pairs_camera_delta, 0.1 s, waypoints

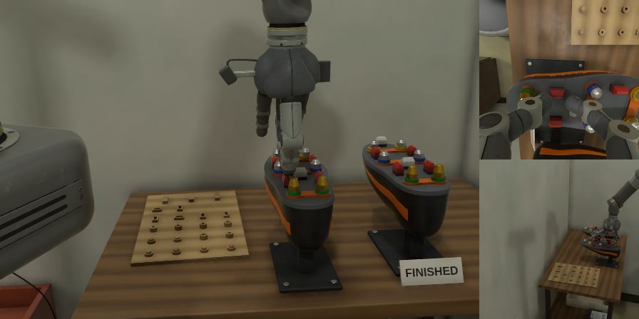R 76 -4 769, 3 94 33, -4 -33 94, 15, tips 0 -20 175, 30 123 158, 0 18 178, -30 123 158. Base. Camera 427, -3 -95 -30

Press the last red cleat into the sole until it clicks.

position x=+0 y=-3 z=-1 rotation rx=+0.0 ry=+0.1 rz=+0.1 grip=+6 thumb thumb_x=+0 thumb_y=-5 thumb_z=+0 index index_x=+0 index_y=+1 index_z=-1 middle middle_x=+0 middle_y=+5 middle_z=+0 ring ring_x=+0 ring_y=+1 ring_z=-1 | base forward=+0 left=+0 turn_left=+0.0
